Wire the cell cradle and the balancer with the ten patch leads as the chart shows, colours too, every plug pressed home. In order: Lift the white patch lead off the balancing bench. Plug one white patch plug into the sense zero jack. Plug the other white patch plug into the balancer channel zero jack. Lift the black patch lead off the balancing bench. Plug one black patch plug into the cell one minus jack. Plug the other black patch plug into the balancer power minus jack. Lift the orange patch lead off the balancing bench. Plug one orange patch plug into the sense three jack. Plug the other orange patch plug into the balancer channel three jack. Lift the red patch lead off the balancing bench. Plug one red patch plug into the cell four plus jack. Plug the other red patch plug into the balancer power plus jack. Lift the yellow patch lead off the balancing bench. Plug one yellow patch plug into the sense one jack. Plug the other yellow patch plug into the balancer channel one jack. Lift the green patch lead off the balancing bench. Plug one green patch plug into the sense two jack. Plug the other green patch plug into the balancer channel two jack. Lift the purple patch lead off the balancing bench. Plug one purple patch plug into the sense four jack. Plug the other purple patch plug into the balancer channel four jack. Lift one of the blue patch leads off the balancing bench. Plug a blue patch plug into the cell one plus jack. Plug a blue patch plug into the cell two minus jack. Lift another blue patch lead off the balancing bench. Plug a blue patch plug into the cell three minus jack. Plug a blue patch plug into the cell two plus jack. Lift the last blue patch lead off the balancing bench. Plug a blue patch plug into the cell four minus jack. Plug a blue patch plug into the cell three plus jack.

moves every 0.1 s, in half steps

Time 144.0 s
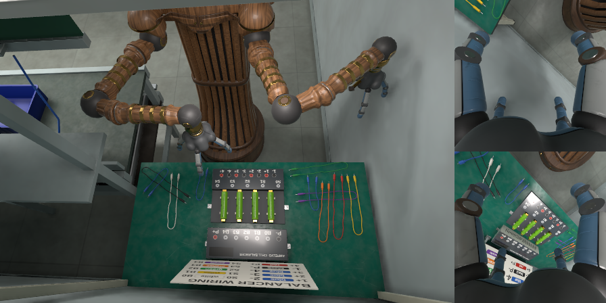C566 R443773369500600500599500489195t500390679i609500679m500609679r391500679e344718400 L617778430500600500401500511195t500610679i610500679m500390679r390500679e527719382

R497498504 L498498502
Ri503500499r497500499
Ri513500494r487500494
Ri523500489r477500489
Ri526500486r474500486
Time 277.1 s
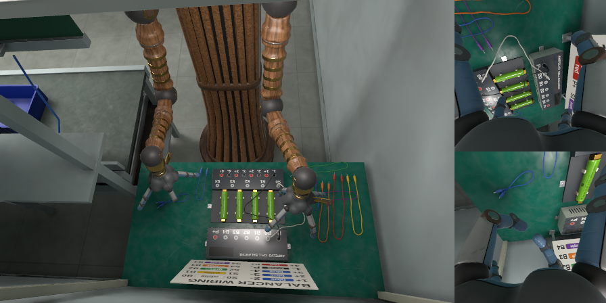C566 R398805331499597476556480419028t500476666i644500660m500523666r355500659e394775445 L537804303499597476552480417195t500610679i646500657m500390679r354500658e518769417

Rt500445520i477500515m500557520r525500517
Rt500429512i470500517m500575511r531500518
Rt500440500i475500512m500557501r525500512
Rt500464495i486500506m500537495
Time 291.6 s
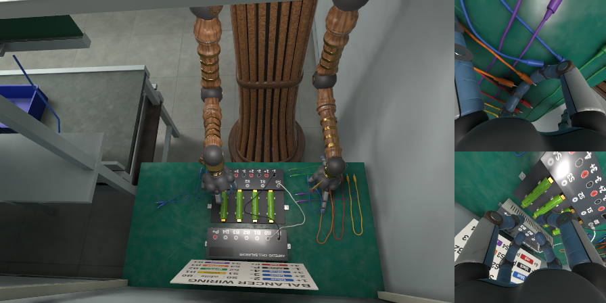C566 R457805329499597476600500495040t500470679i530500679m500529679r471500679e450775442 L583865350500600500401500514009t500514663i646500658m500485663r354500657e583777453

Lt500501500m500500501
Lt500496497i499500501m500507495r502500501
Lt500491493i495500504m500514489r505500504
Lt500487490i491500507m500519485r507500506
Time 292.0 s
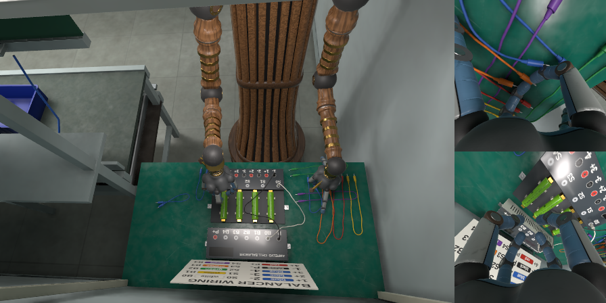C566 R457805328499597476600500495040t500470679i530500679m500529679r471500679e450775442 L583865350500600500401500514006t500512662i645500659m500487661r357500660e583777453

L500500502t500488491r508500506
L500494504r508500506
L500488504i492500506r508500506
L500484502i492500506r508500505
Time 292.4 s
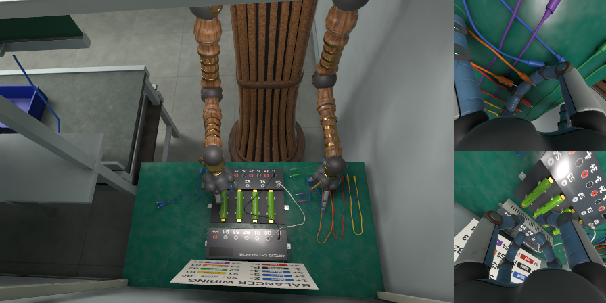C566 R457805328499597476600500495040t500470679i530500679m500529679r471500679e450775442 L583863350500600500401500514005t500512661i637500664m500487661r367500668e583777454

L500484502i492500506r508500505
L500480502i492500505r508500505
L500472500i492500505r508500505
L500464500i492500505r509500505
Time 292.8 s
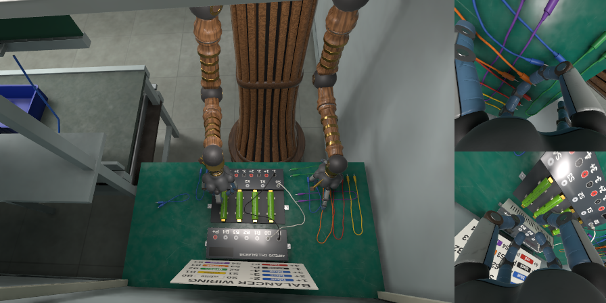C566 R457805328499597476600500495040t500470679i530500679m500529679r471500679e450775442 L583858350500600500401500514005t500512661i628500671m500487661r377500674e583777454

L500462502i492500505r506500503
L500476502i491500505
L500492502r503500501
hold
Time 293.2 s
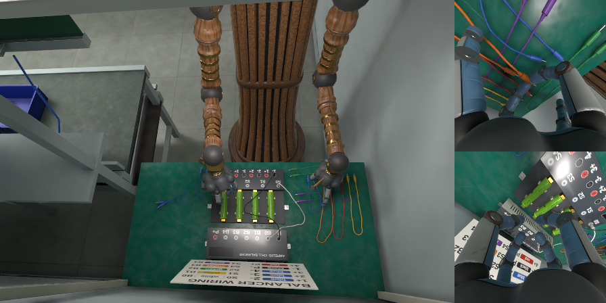C566 R457805328499597476600500495040t500470679i530500679m500529679r471500679e450775442 L583854350500600500401500514005t500512661i619500676m500487661r383500677e583777455

Li497500501r503500501
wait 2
R500498502
hold
R502496500
R502496498e504498494
R500496498498500500500e508500496
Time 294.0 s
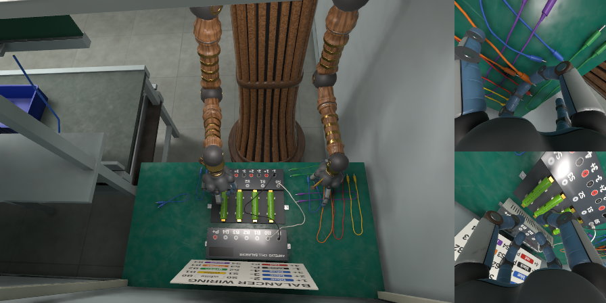C566 R457804328499597476600500495040t500470679i530500679m500529679r471500679e450775442 L583854350500600500401500514005t500512661i617500677m500487661r385500677e583777455

R502496500e506500496
R502494500e504500494
R502494498e506498494
R500494498e508498494
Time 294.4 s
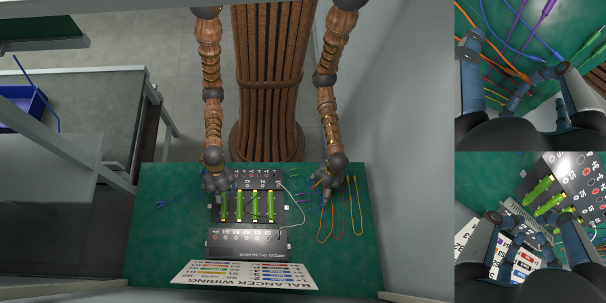C566 R458803327499597475600500495040t500470679i530500679m500529679r471500679e452775441 L583854350500600500401500514005t500512661i617500677m500487661r385500677e583777455

R502496498498500500500e508500496
R502496500e508502496
R502496500e508500496
Re510498496
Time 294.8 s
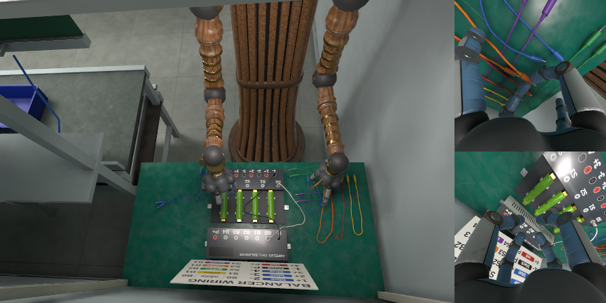C566 R458803326499597474600500495040t500470679i530500679m500529679r471500679e454775441 L583854350500600500401500514005t500512661i617500677m500487661r385500677e583777455

hold
R500498502e510500498
R500498502e512500497
Re510500498
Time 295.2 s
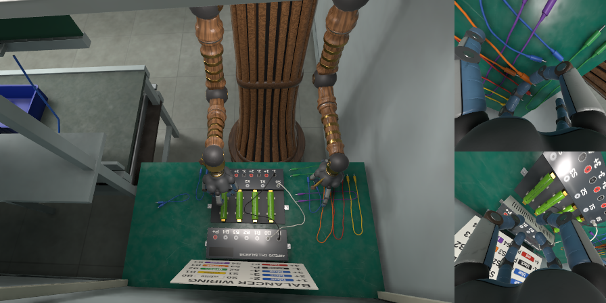C566 R458803326499597474600500495040t500470679i530500679m500529679r471500679e456775441 L583854350500600500401500514005t500512661i617500677m500487661r385500677e583777455

R500500504
Re508500498
R498502504
R500502506502500500500
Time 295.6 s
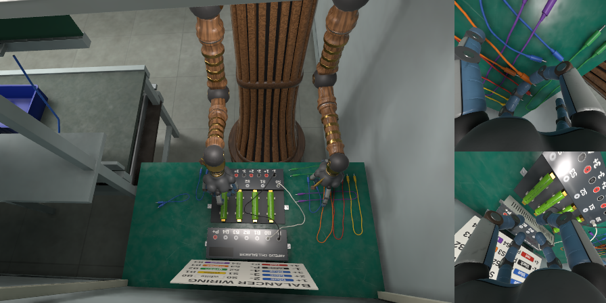C566 R458803327499597474600500496040t500470679i530500679m500529679r471500679e458775441 L583854350500600500401500514005t500512661i617500677m500487661r385500677e583777455

R496502506e510500498
R498502506e512500499
R500504508e508502502
Re506500500
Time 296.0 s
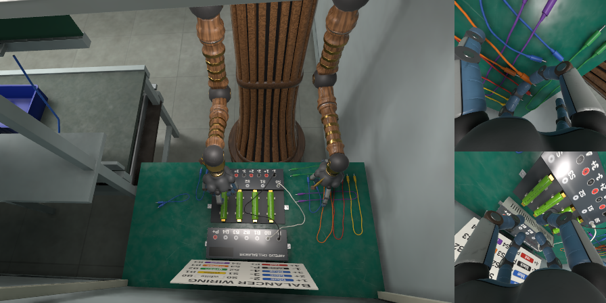C566 R458804327499597475600500495040t500470679i530500679m500529679r471500679e460775442 L583854350500600500401500514005t500512661i617500677m500487661r385500677e583777455

R498502506 L500498502
hold
R498502504
R500500504502500500500
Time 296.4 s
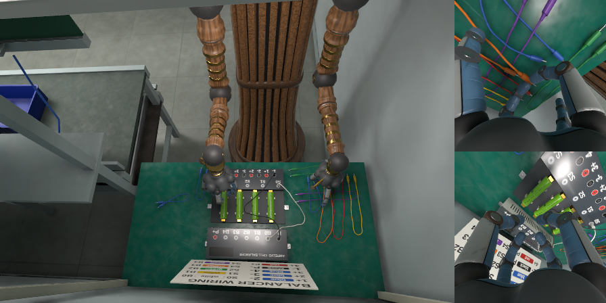C566 R458805328499597475600500495040t500470679i530500679m500529679r471500679e460775442 L583854350500600500401500514005t500512661i617500677m500487661r385500677e583777455

hold
hold
hold
L498484498496506502500
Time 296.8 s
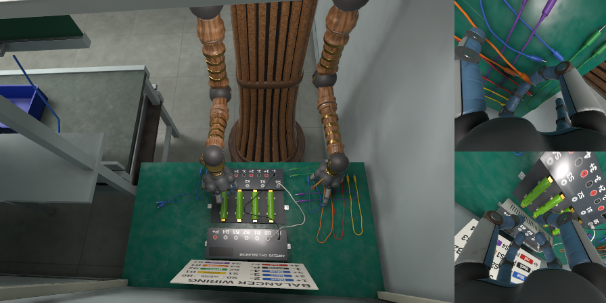C566 R458805328499597476600500495040t500470679i530500679m500529679r471500679e460775442 L583854350500600500401500514005t500512661i617500677m500487661r385500677e583777455

R502500504t500498500i503500500m500503500r497500500 L496466494492514504500
R520500509498500496500t500492500i508500500m500508500r491500500 L493450488488522507500
R543502516496498492500t500491500i509500500m500510500r490500500 L491442486486528507500
R565504525493498488500i507500500 L491438482484530507500
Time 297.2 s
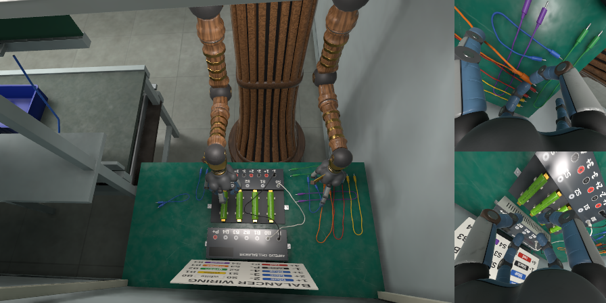C566 R463805330502597475600497496053t500463679i536500679m500536679r464500679e461776445 L582844347495600492405497530005t500512661i616500677m500487661r385500677e583777457

R581504530493498482500 L489438478482530509500
R590506532493498480500 L487440475478528509500
R594508532491498480500 L485442473476526509500
R594508532491498480500 L485444471476526509500
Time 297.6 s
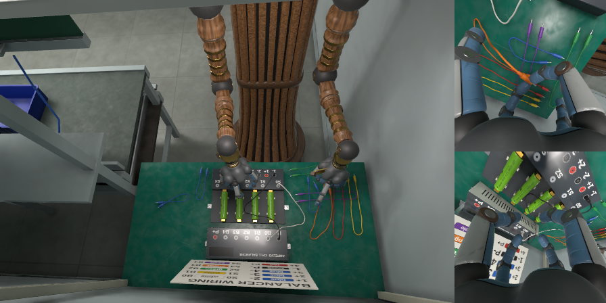C566 R483807336515594469599483498060t500461679i539500679m500540679r460500679e462777455 L579831341485597479414498551005t500512661i616500677m500487661r385500677e584777459

R594506532493498480500 L485446469476526509500
R592508532493498480500 L483446469474524507500
R586508532493498480500 L483444469472524507500
R569504527493498484500 L483444471472524505500
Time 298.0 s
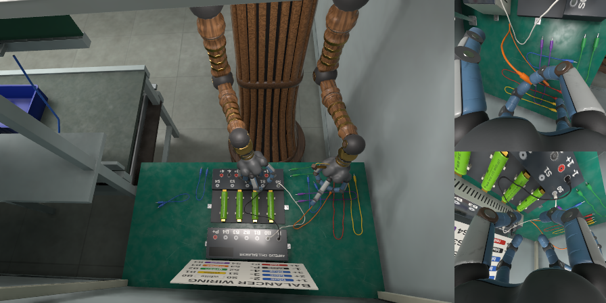C566 R504809343528589465595470500060t500461679i539500679m500540679r460500679e463777465 L574818333474590465425505567005t500512661i616500677m500487661r385500677e584777460

R551502520493498488500 L483446471472522505500
R527502511 L483446469472522505500
L483446469470522503500
L483446469468520501500
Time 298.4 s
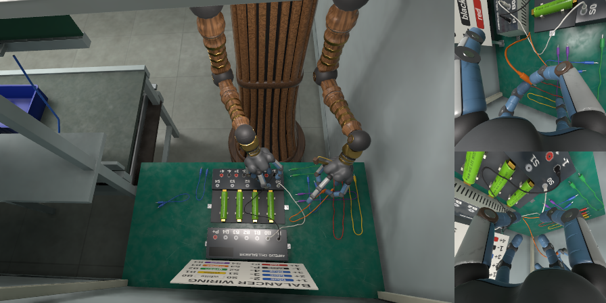C566 R511809345533587463594465502060t500461679i539500679m500540679r460500679e463777468 L570806325464580452438518576005t500512661i616500677m500487661r385500677e584777459

L483446469468520501500
L483446471468520501500
L483444471468518501500
L483444469468516499500
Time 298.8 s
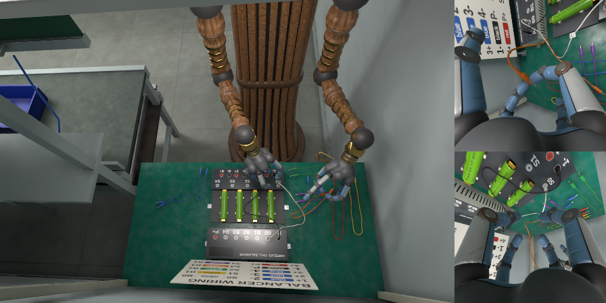C566 R511809345533587463594465502060t500461679i539500679m500540679r460500679e463777468 L566793318455566440450537578005t500512661i616500677m500487661r385500677e584777459

L483446469468516499500
L483446471466516500500
L485446473466514498500
L485446475466512498500
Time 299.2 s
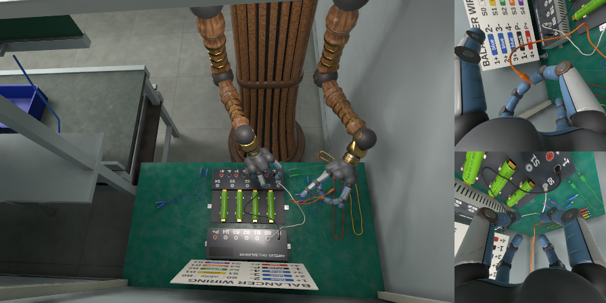C566 R511809345533587463594465502060t500461679i539500679m500540679r460500679e463777468 L562781310448551431460556572005t500512661i616500677m500487661r385500677e584777457

L485446479464512498500
L489446482464510496500
L491446486466510496500
L492446490464508496500
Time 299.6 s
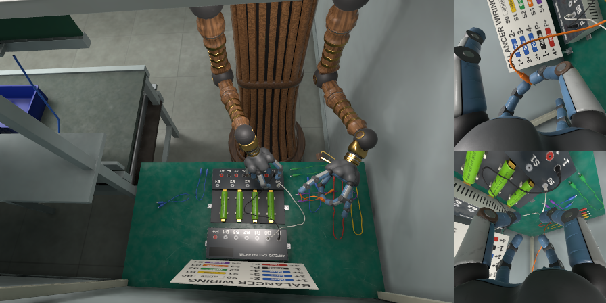C566 R511809345533587463594465502060t500461679i539500679m500540679r460500679e463777468 L560768305443534425468575558005t500512661i616500677m500487661r385500677e584777456

L494446490464508496500
L494444492466508494500
L494440494466506492500
L494438494465504488500
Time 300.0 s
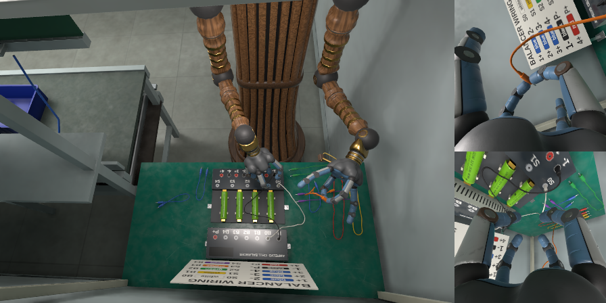C566 R511809345533587463594465502060t500461679i539500679m500540679r460500679e463777468 L558755302440516421475590537005t500512661i616500677m501487661r385500677e584777455

L496434496465504486500
L496432498467504483500
L496434498471502483500
L496446498477502487500
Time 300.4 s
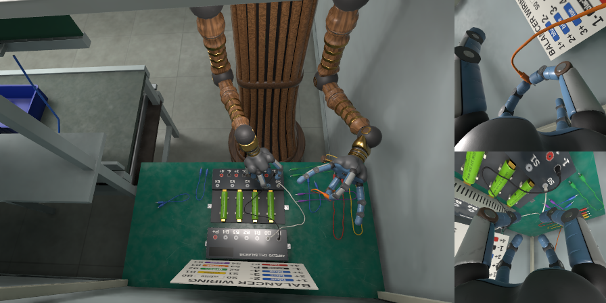C566 R511809345533587463594465502060t500461679i539500679m500540679r460500679e463777468 L558740301439504421488598514005t500512661i616500677m501487661r385500677e584777452

L496460500482502491500
L498478500490500494500
L500492502
hold
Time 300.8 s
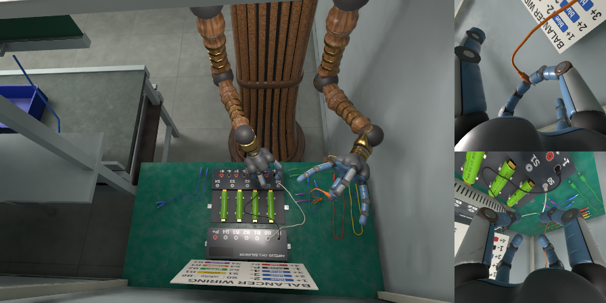C566 R511809345533587463594465502060t500461679i539500679m500540679r460500679e463777468 L557735301439501421493600506005t500512661i616500677m501487661r385500677e584777450

hold
hold
hold
L496498502
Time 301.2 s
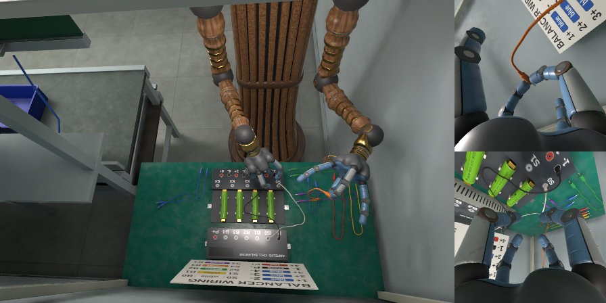C566 R511809345533587463594465502060t500461679i539500679m500540679r460500679e463777468 L557735301439500421493600506005t500512661i616500677m501487661r385500677e584777450

hold
hold
L498498504i499500500m498518487
hold
